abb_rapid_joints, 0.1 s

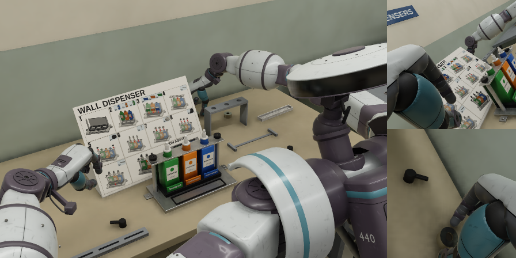R joints 118 22 -87 49 101 -54 -26, 1012 -81 821, -2 0 -100, 66 75 -1, 26, tips 21 26 153, 22 90 155, 8 54 93. L joints 120 116 -87 125 154 -38 -69, 504 451 1014, 42 -41 -81, -58 57 -58, 4, tips 21 -41 153, 24 -76 155, 8 -54 93. Torso joints 316. Base. Camera -383 575 1671, 77 -36 -52, -43 -90 -2
T_ROB_R: MoveAbsJ [118.1,21.5,-86.7,49.1,100.9,-53.7,-26.2], vmax, fine, tool0;
T_ROB_R: g_MoveTo 26.0;
T_ROB_R: Set_thumb [21.0,25.6,153.4];
T_ROB_R: Set_index [22.0,90.2,155.0];
T_ROB_R: Set_middle [8.5,53.9,92.6];
T_ROB_L: MoveAbsJ [120.3,115.6,-86.6,124.9,154.4,-38.2,-69.4], vmax, fine, tool0;
T_ROB_L: g_MoveTo 4.2;
T_ROB_L: Set_thumb [21.1,-40.6,153.0];
T_ROB_L: Set_index [23.5,-76.2,155.4];
T_ROB_L: Set_middle [8.0,-54.3,92.6];
Set_torso [315.7];
Set_base [0.0,0.0,0.0];

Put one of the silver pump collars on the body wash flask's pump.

T_ROB_R: MoveAbsJ [118.1,21.5,-86.7,49.0,100.9,-53.8,-26.3], vmax, fine, tool0;
T_ROB_R: g_MoveTo 24.8;
T_ROB_R: Set_thumb [21.0,27.6,153.4];
T_ROB_R: Set_index [22.0,87.7,155.0];
T_ROB_R: Set_middle [8.9,53.8,92.4];
T_ROB_L: g_MoveTo 4.4;
T_ROB_L: Set_thumb [21.3,-41.1,153.0];
T_ROB_L: Set_index [23.4,-76.0,155.3];
T_ROB_L: Set_middle [8.0,-54.3,92.7];
Set_base [-0.1,-0.1,0.0];
